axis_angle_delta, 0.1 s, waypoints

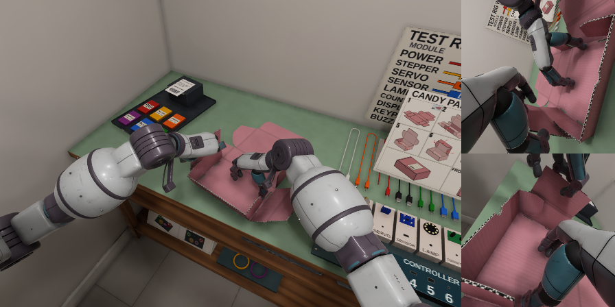R 732 16 821, 1 0 -100, 28 96 0, 91, tips 23 1 153, 28 115 154, 5 112 153. L 695 170 933, 45 37 -81, -75 65 -12, 39, tips 23 -17 144, 22 -98 144, 9 -54 93. Base. Camera 204 -183 1558, 62 31 -72, 46 -89 1

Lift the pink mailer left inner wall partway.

right position: -0.4 -0.3 -2.9; rotation: -0.13 0.52 0.84 1.6; gripper: 8.8; thumb: -0.2 0.2 0.0; index: 0.2 -0.3 0.1; middle: 0.2 0.1 0.1
left position: 0.5 -2.1 0.0; rotation: 1.00 -0.08 0.00 2.5; gripper: 2.4; thumb: -0.2 -0.6 -0.2; index: 0.0 0.0 0.0; middle: 0.0 0.0 0.0
base: 0.0 0.0 0.0
